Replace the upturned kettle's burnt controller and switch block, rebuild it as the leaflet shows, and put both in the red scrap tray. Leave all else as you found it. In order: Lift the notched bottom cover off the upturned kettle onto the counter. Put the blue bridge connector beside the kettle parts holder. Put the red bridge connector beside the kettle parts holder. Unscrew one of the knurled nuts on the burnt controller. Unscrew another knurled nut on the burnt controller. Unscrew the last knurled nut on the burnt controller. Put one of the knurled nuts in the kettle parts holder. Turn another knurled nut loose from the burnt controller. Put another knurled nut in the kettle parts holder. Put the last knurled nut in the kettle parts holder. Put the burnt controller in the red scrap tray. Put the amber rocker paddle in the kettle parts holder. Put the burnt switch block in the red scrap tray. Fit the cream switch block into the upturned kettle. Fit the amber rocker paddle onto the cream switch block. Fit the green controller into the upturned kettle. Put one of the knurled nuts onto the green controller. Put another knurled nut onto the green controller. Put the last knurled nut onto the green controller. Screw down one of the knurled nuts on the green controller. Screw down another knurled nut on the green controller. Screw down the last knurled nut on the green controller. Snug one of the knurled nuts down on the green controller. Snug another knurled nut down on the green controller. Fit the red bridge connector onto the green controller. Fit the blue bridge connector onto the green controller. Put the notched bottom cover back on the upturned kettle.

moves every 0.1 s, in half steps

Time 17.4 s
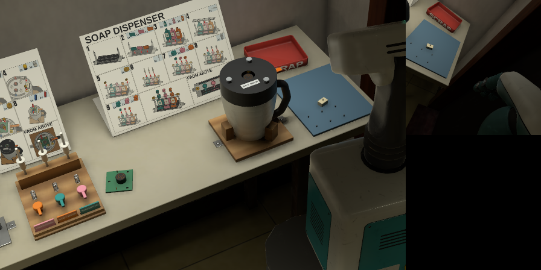C544 R616769560500600500474500597096t515488623i521606624m504606625r487607622l472604602e664731468

R497498500
hold
Ri501500500r500489501l500498501
Ri502500500m501500500r500458494l502476507
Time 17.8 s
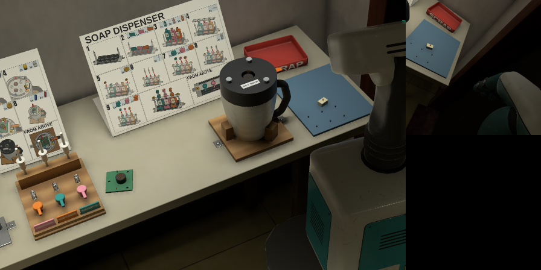C544 R616769560500600500474500597096t515488623i522605624m504606625r487600622l472603603e664731468

Rm502500500r502436467l506446496
Rm502500500r503448447l507438468
Ri501500500r502475456l504461454
Rl502488462
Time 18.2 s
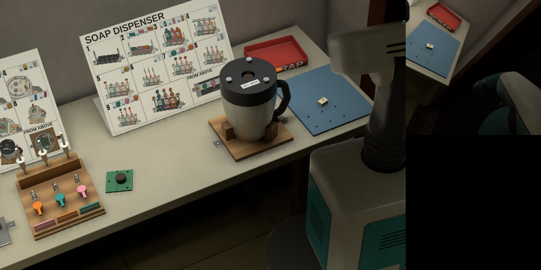C544 R616769560500600500474500597096t515488623i523605624m506606625r490539572l478538570e664731468

hold
Rr500501495l501501494
R496492501l500500498
R496480501e497490500
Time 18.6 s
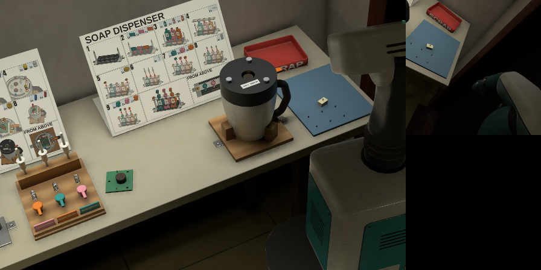C544 R616768561500600500474500597096t515488623i524605624m506606625r490540567l479539560e664731468

R496470501e497480500
R497470500e497476497
hold
R497496500
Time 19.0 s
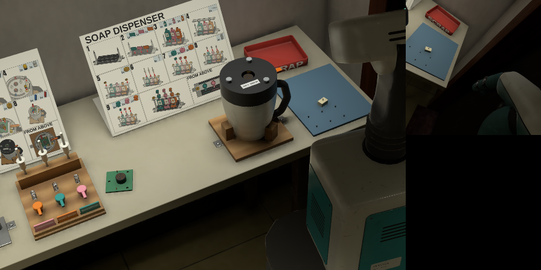C544 R616764560500600500474500597096t515488623i524605624m506606625r490540566l478539560e664727468

hold
hold
hold
hold
B500499502
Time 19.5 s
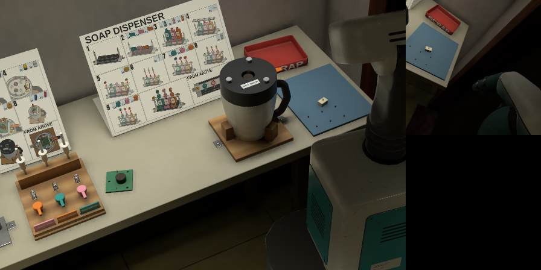C544 R616764561500600500474500597096t515488623i524605624m506606625r490540566l478539560e664728468

B500496508
B501491517
B502486526
B502482535
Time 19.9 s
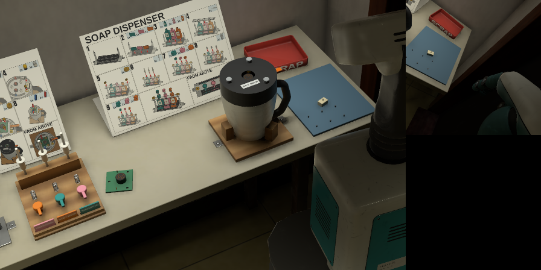C544 R613764565500600500469500595096t515488623i524605624m506606625r490540566l478539560e665728475

B502478543
B503474551
B504470558
B505466564
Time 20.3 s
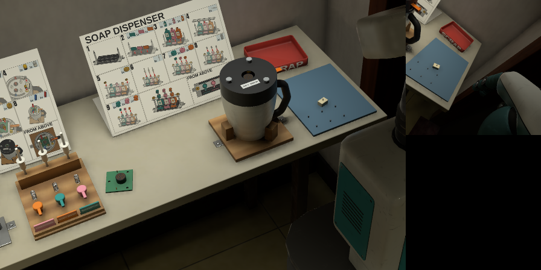C544 R602764577500600500456500590096t515488623i524605624m506606625r490540566l478539560e667728496

B505464569
B506463573
B506461577
B506459580
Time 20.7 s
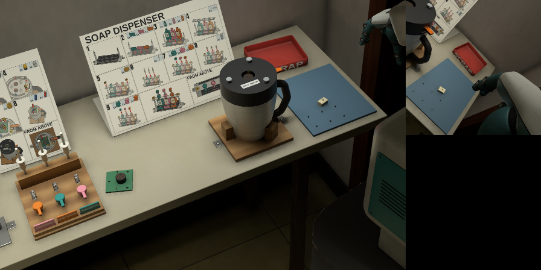C544 R583764593500600500437500578096t515488623i524605624m506606625r490540566l478539560e663728528

B507457583
B507458582
B507458581
B506459580
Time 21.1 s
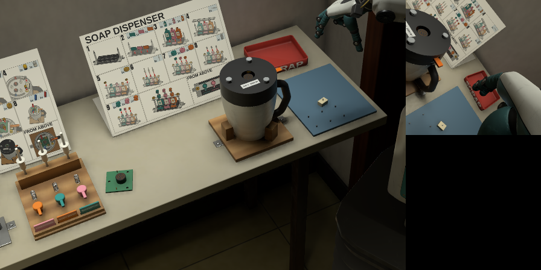C544 R558764606500600500420500560096t515488623i524605624m506606625r490540566l478539560e652728562

B506459579
B506462574
B506464570
B505467564
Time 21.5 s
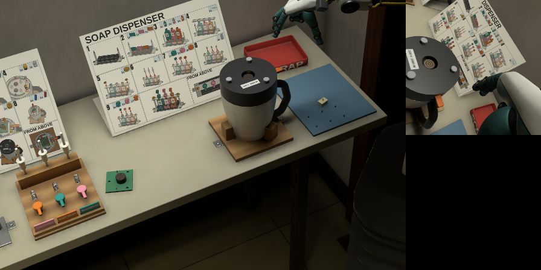C544 R533764611500600500409500540096t515488623i524605624m506606625r490540566l478539560e634728589

B504470559
B503473552
B503477544
B502482536
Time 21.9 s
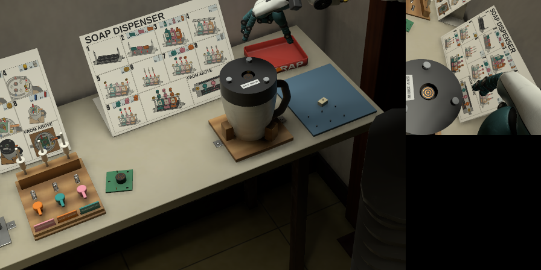C544 R514764611500600500403500525096t515488623i524605624m506606625r490540566l478539560e618728606

B501486528
B501490518
B501495509
hold
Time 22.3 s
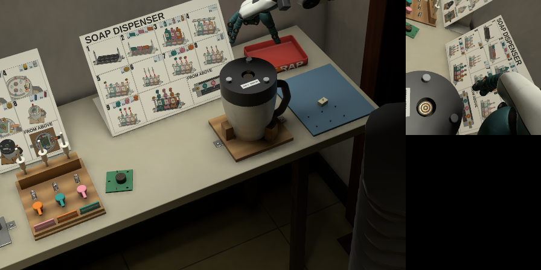C544 R507764611500600500402500519096t515488623i524605624m506606625r490540566l478539560e611728612

hold
hold
hold
hold
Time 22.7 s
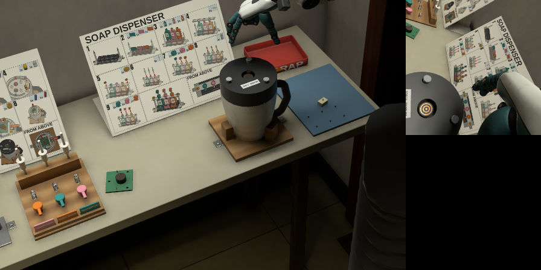C544 R507764610500600500402500519096t515488623i524605624m506606625r490540566l478539560e611728612

hold
R497498500
R496496504503502500500
R493496510503504500500
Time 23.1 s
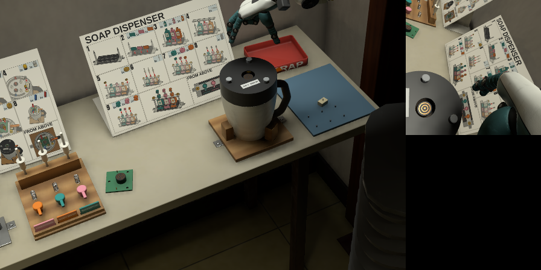C544 R507764611500600500402500520096t515488623i524605624m506606625r490540566l478539560e611729612

R490496516504506501500
R487498521506508500500
R486500523504510499500
R485502518503510497500
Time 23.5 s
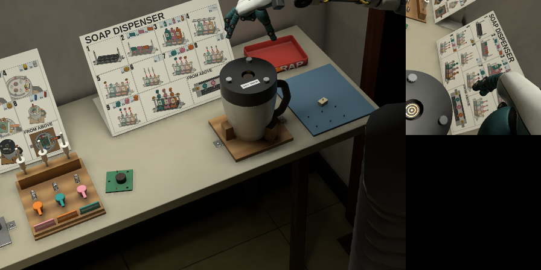C544 R505764616500600503403499525096t515488623i524605624m506606625r490540566l478539560e606739608

R482504513503510494500
R479506504501510493500
R476506493499508490500
R474506483497504489500
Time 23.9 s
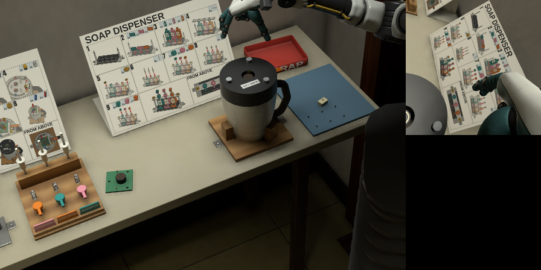C544 R501766617505600503405504531096t515488623i524605624m506606625r490540566l478539560e593752599

R472504472494502489500
R469502463494500489500
R470498456493498487500
R471494452493496487500
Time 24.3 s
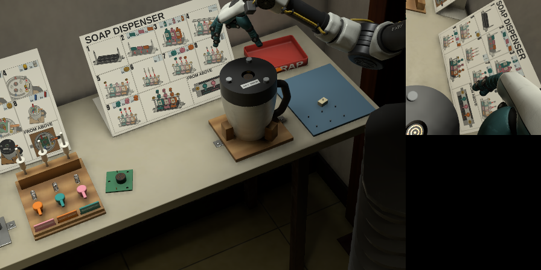C544 R495767611513599498406513531096t515488623i524605624m506606625r490540566l478539560e577759587

R476490453494494489500
R480488458496494490500
R486488463496494493500
R490490473497496494500
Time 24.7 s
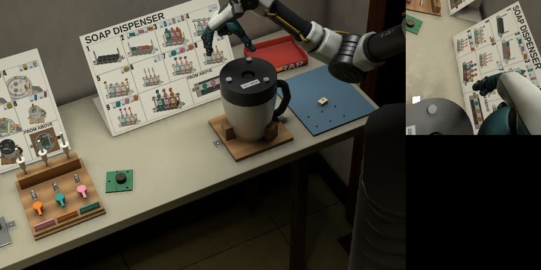C544 R491765602520598495406521527096t515488623i524605624m506606625r490540566l478539560e565760578

R496494484
hold
hold
hold
hold
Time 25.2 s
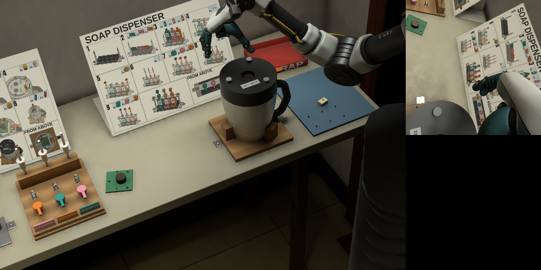C544 R491765601522597494406523526096t515488623i524605624m506606625r490540566l478539560e562760576

R501494496
R503492494
hold
hold
hold
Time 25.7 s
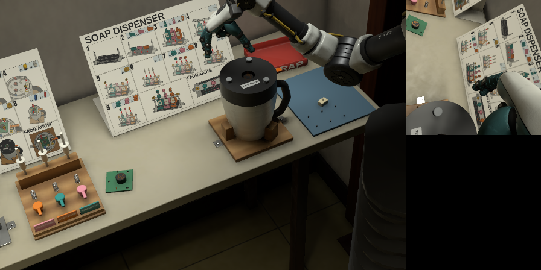C544 R491764600522597494406522526096t515488623i524605624m506606625r490540566l478539560e562760576

R500506497
R500518497
R501534496
R501542496499498501500t500505501i500493501m500494500
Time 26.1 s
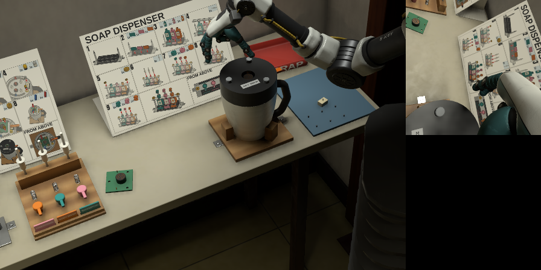C544 R490770600522597494406523526096t515488623i524605624m506606625r490540566l478539560e564761575

R501544496t500512501i500485501m500488500
R503538497t500512501i500486501m500488500
R504530496t500512500i500495500m500488500
R503524497t500505500i500497500m500495500
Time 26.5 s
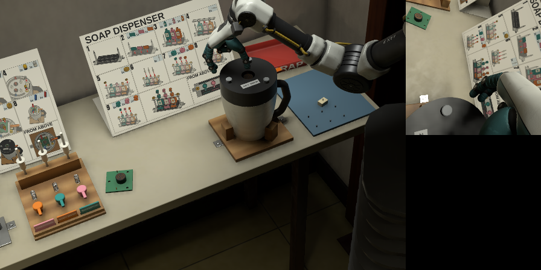C544 R491778600521597494406522525074t515502624i524591626m506591625r490540566l478539560e568764574

R503524497t500501500i500501500m501500500
R503524497t500508501i500495500m500497500r500500499l501500499
R503522497t500502500i500498500m500498500l501500500
R501518499t500510500i500496500m500495500l500500499
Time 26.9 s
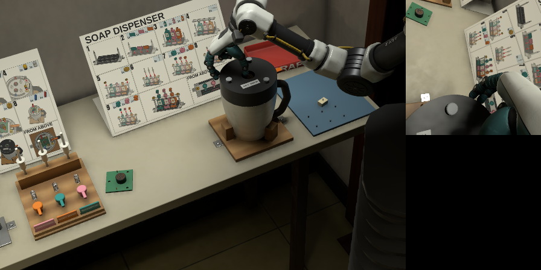C544 R491783600521597494406522525067t515507625i524588626m506589625r490540566l479539559e570766573

R501510499t500498500i500501500m500499500l500500501
R500502497t500503500i500495500m500494500
R500502497t500510500i500489500m500488500
Rm500488500
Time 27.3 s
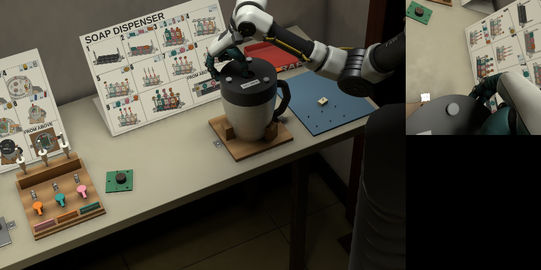C544 R491784600521597494406522525060t515508625i524582626m506583626r490540566l479539560e570766572

Ri500497500m500499500
Ri500503499m500502499
Rm500502499
Rt500511500i500502500
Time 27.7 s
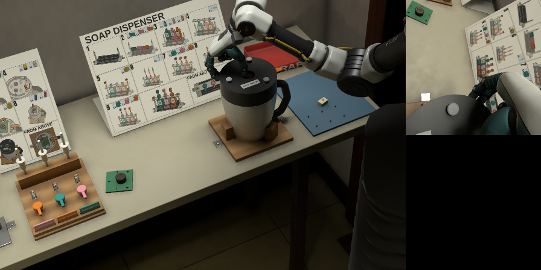C544 R491784600522597494406523525060t515510625i524585625m506584625r490540566l479539560e570766572

Rt500511500
Rt500511499
Rm500499500
Rt500511499
Rt500511500
Rt500512500
Rt501510499i499496500m500495499l500500499
Rt502521496i499490499m500490498r500500497l501500497
Rt502530493i499485499m499485497
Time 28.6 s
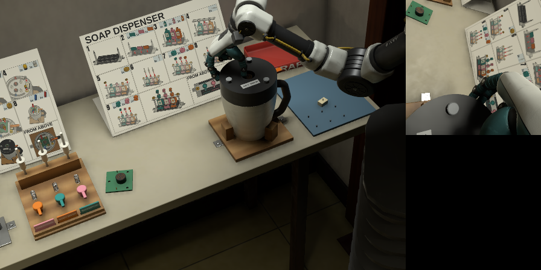C544 R491784600522597494406523525055t515513625i523583625m507583625r490540564l479539558e570766573

Ri499487499r500500497
R500502497t502531493i499486498m499485497r500500497l501500497
R501498499
R501492499r500500497
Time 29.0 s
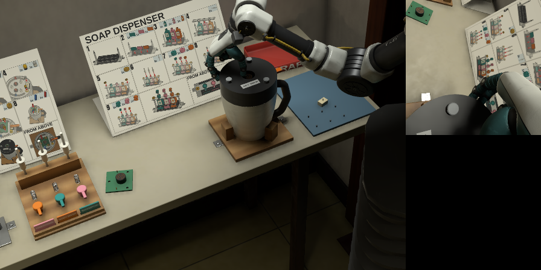C544 R491783600522597493406523525054t514514624i523582625m506583625r490540561l479539555e570766573

R501486499r500501497l500500498
R500478497
R500470497m500485497r500501498l500501498
R501464496
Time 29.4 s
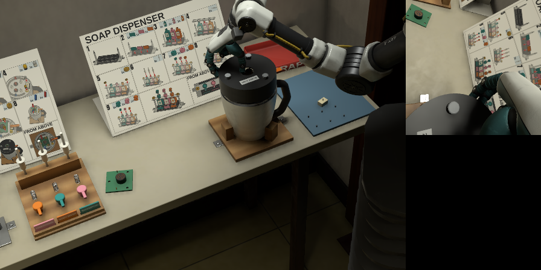C544 R491781600521598494406522525053t514515624i523583625m506583625r490540558l479539553e569765573

R503464497i499485499r500501498
R501458499l500501499
R501456499
R501468496
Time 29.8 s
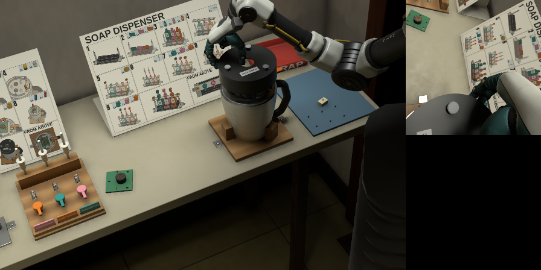C544 R491773600521598494406522525053t514515624i524583626m506583625r490541557l478541552e567763575

Ri499485498r499501499l500501499
hold
hold
R489486489499508499500
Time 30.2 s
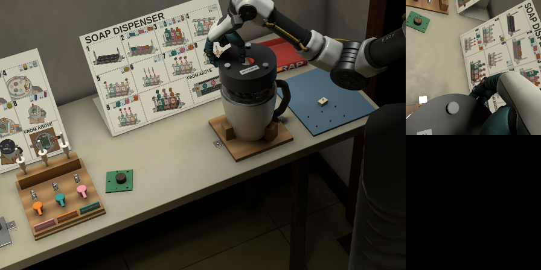C544 R491772600521598494406522525053t514515624i524583625m507583625r490542556l478542551e566763575

R473478479499518499500
R455476466496528499500
R442484456494536497500
R426492444494546494500
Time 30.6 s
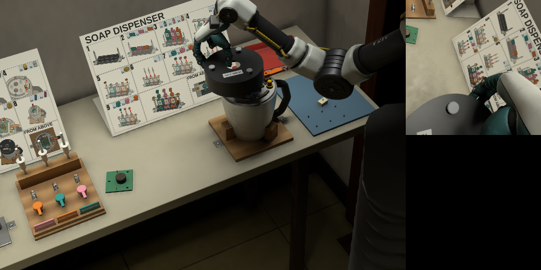C544 R481769593521597485414525544053t514515624i524583625m507583625r490542556l478542551e555760565

R419504434496550493500
R420528433501548493500
R425556437507544493500
R440584452510532496500
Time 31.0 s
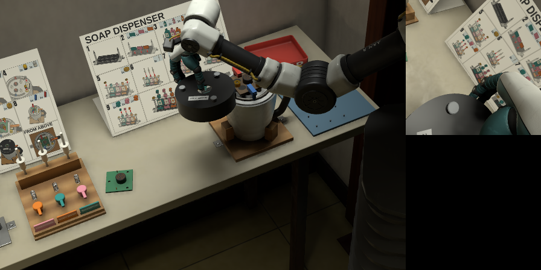C544 R464777580520596480434528569053t514515624i524583625m507583625r490542556l478542551e541754547

R456602465511520500500
R472612478509510503500
R477614483507504504500
R486608489504502504500
